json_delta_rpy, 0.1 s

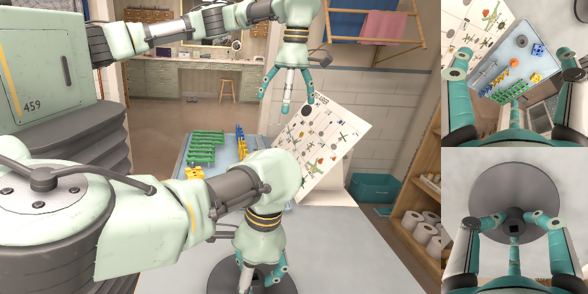R 557 -69 39, 0 0 -100, 25 97 0, 33, tips 0 -23 146, 21 13 145, -22 13 146. L 575 299 302, 0 0 -100, 0 -100 0, 142, tips 0 82 147, 71 -41 147, -71 -41 147. Base. Camera 553 -400 471, -19 88 -43, 97 24 5

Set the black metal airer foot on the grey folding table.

{"right": {"position": {"x": -1.0, "y": 0.6, "z": 6.8}, "grip": 0.13}, "left": {"position": {"x": 0.4, "y": 0.0, "z": -0.3}}}
